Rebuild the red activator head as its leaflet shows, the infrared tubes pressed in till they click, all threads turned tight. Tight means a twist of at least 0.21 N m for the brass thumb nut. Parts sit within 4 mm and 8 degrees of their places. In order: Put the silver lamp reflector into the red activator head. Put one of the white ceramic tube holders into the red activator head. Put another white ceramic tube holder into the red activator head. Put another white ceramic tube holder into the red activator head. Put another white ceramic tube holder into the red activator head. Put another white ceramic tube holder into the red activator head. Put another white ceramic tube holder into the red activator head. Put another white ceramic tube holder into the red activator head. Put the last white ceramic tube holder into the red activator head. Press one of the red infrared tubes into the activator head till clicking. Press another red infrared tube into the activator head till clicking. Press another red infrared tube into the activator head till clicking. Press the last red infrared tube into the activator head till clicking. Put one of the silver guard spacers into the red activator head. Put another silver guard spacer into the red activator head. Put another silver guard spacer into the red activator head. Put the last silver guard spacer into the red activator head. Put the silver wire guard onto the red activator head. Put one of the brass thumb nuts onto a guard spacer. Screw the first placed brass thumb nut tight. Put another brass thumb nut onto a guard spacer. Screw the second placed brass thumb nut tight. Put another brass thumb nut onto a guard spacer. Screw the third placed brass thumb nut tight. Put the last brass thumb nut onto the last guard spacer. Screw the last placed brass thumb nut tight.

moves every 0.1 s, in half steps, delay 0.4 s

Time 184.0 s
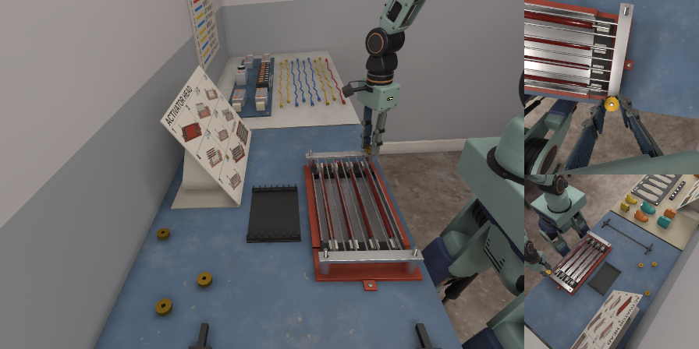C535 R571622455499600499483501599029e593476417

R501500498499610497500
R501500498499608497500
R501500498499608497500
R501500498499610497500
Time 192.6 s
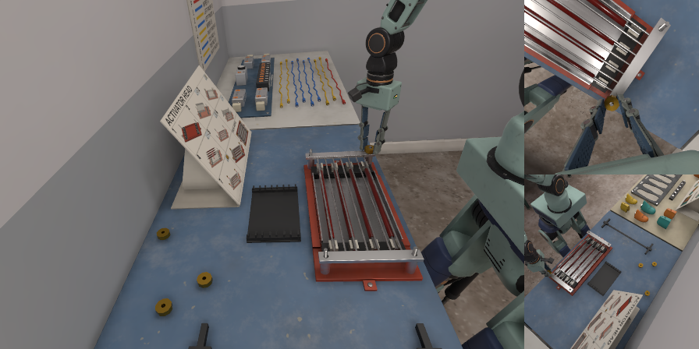C535 R571621455499600499444500583029e597476418

R503500499499608497500
R501500498499608497500
R501500498499608497500
R501500498499608497500
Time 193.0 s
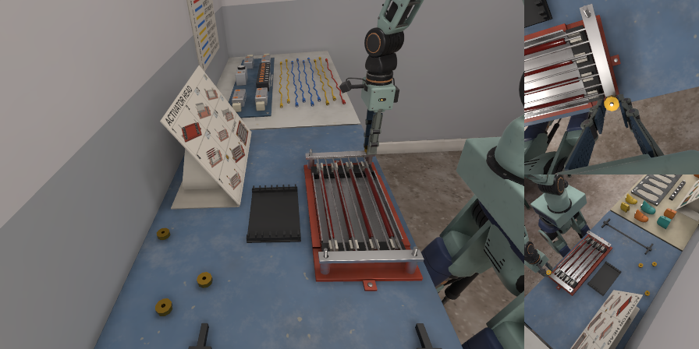C535 R571621455500600499523501597029e590476415

R501500498499608497500
R501500498499610497500
R501500498500610496500
R501500498500608496500
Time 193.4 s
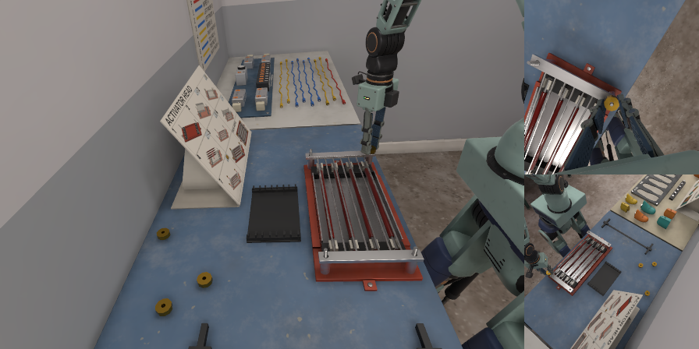C535 R571622455499600499587501550029e583476412

R499500497500608496500
R499500497499610497500
R499500497499602497500
R500500500501566498500
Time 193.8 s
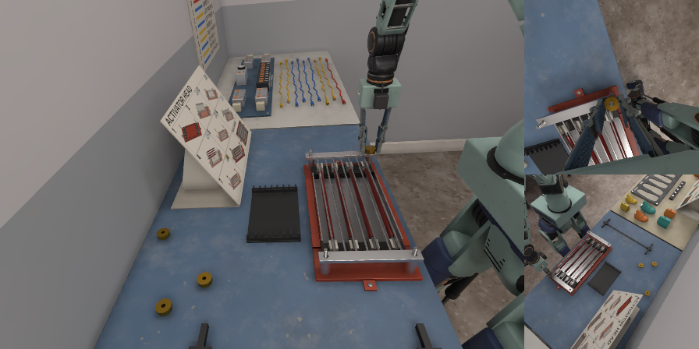C535 R571622455499600499598501480029e578477409

R502500501
R504500501500506500500
hold
R502500501500502500510
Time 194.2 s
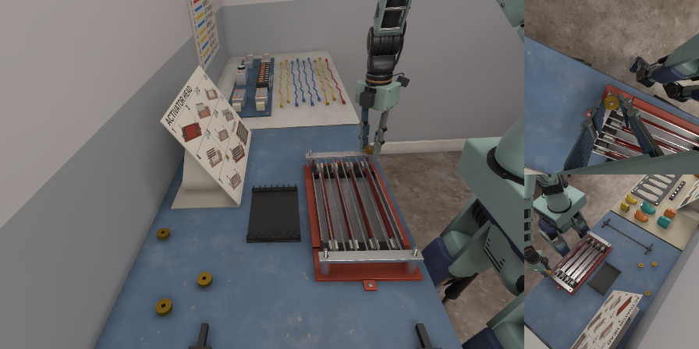C535 R571622455500600499551499414032e568480405

R502500501501502498509
hold
hold
R500496500
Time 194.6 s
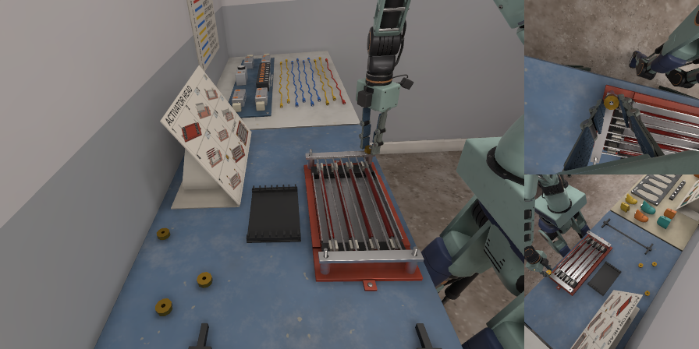C535 R571622455500600499546499411031e568480405

R500484500
R496470499500498500500
R480462486500488500500
R462462472503478499500
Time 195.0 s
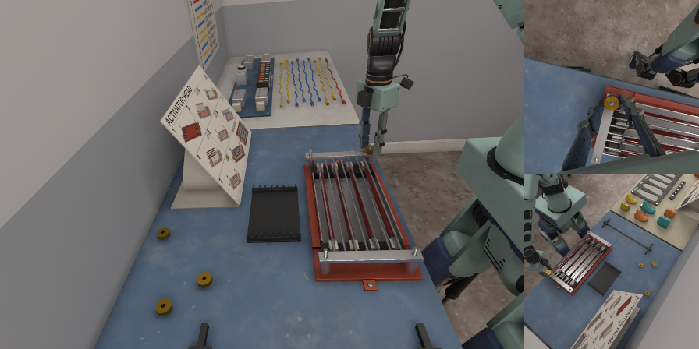C535 R571621455501600500545499411040e568480404

R444476461503470497500
R437492458506466496500
R433500457506464496500
R433500452505462498500
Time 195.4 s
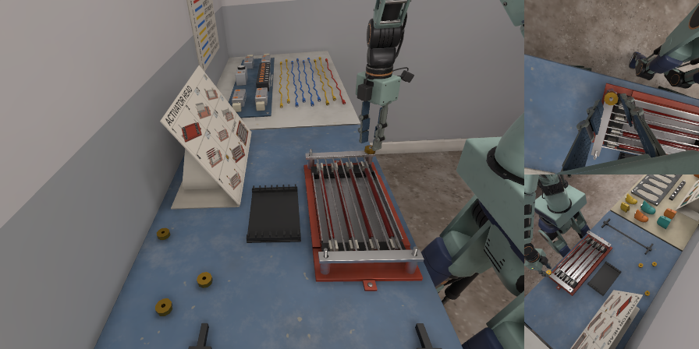C535 R568615453500600500550500414040e570475397

R432500454505462498500
R432500454503464497500
R434500455504464495500
R436500455505464498500
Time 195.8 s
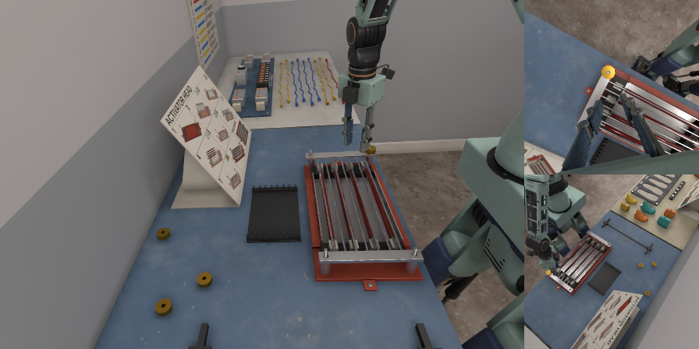C535 R556613445503600504568501427040e567474389

R432498454505464498500
R432498454505464498500
R433500457505464498500
R431500458505464498500
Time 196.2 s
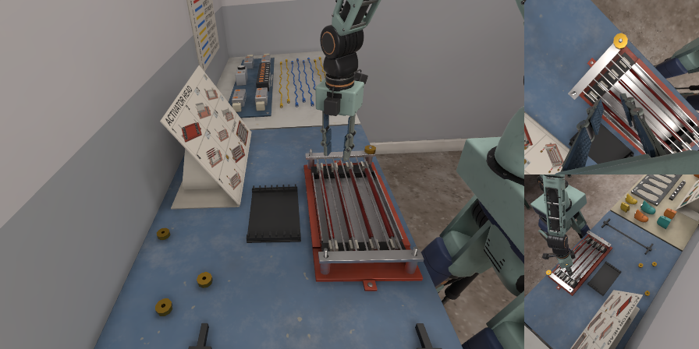C535 R541613435504600509586501449040e563474380

R426500458504464500500
R422500458506464500500
R418500463506464500500
R413500466506464502500
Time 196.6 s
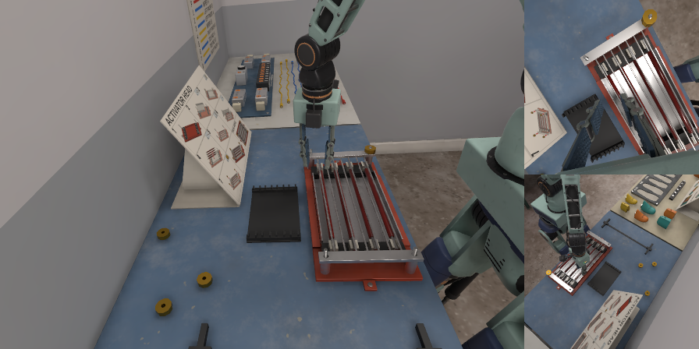C535 R524612424502599514597501478040e559476370

R405500469505464504500
R402500470505464504500
R400500471505464504500
R400500471505464504500
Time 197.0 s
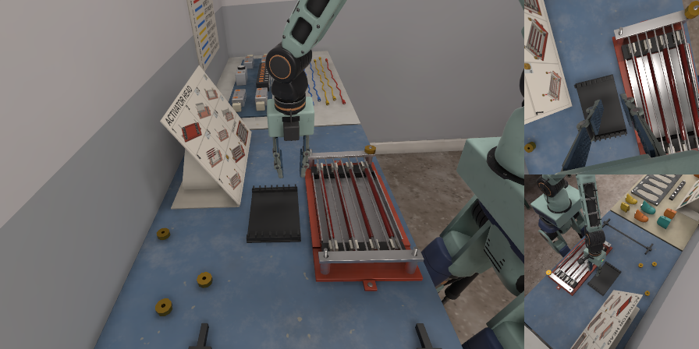C535 R507612415499598519600500505040e554479365

R401500472505462504500
R401500472505462504500
R400500471506464507500
R400500469506464507500
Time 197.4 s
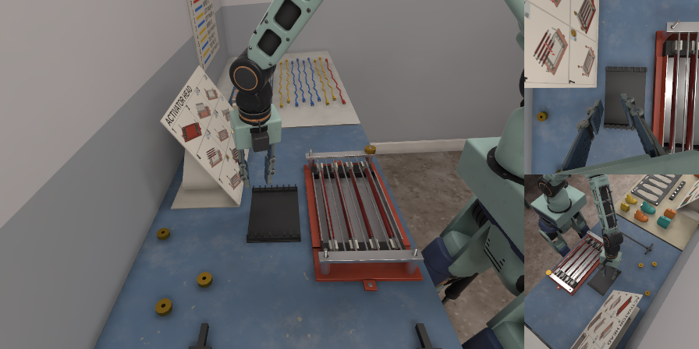C535 R485612409491597522595502532040e547486363

R400500471505464504500
R399502473505464504500
R401510472504464506500
R408522472504466506500
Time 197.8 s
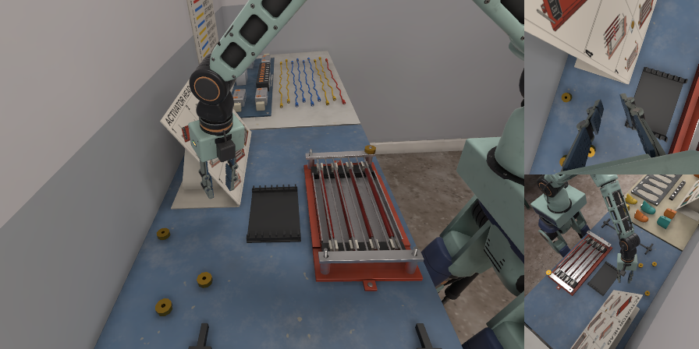C535 R466612403484596522584502554040e542492363

R427546478504474506500
R449568487503482503500
R475562492501490503500
R492544499
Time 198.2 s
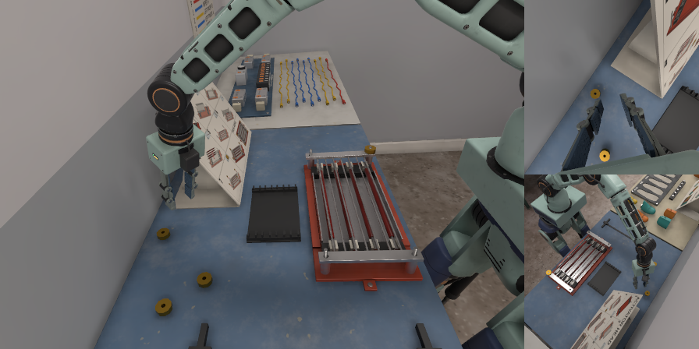C535 R441613396475595520564500577040e532506365

R500522500
hold
R500500500
hold
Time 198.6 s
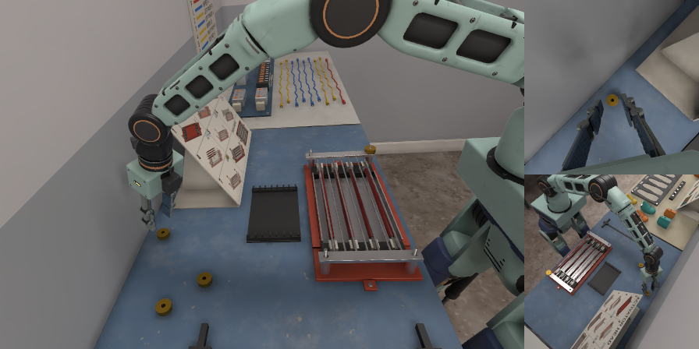C535 R432626393472594519554500584040e527518366

R499504502
R496516505
R493528506
R494536504
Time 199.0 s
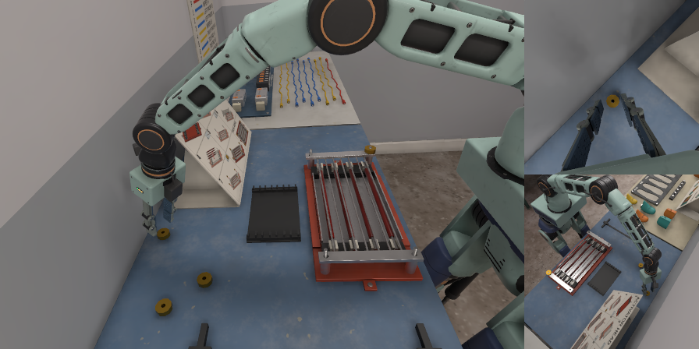C535 R432627393471594518554500584040e527518366

R497534501
R500522500
hold
hold
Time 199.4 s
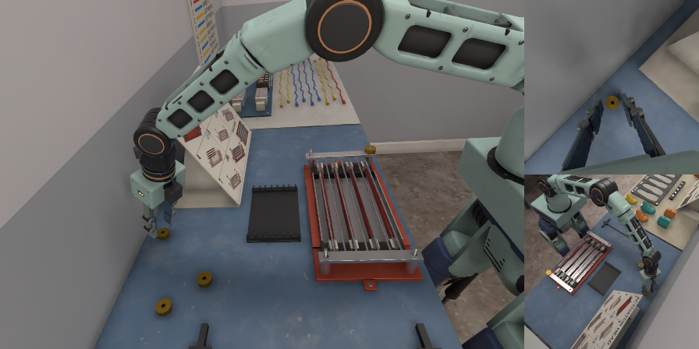C535 R431632394471594518554500584040e526523367

R500500500500500500480
R500500500
hold
hold
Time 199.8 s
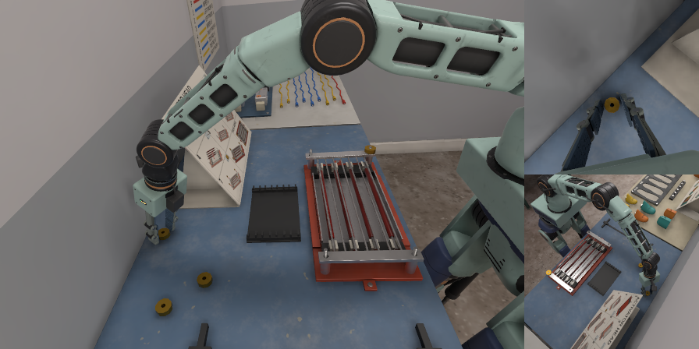C535 R431636394471594518554500584040e525525367

hold
hold
hold
hold
